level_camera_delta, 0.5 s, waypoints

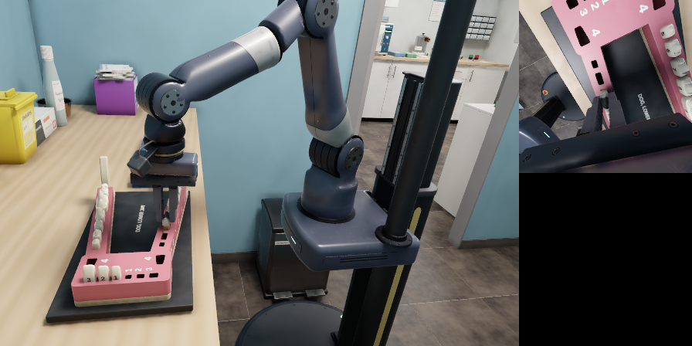R -147 368 578, 0 100 0, -100 0 -6, 13. Base. Camera 453, 3 42 91, 100 -8 0

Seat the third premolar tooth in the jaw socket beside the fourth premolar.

R500512500500500500487 B500500500
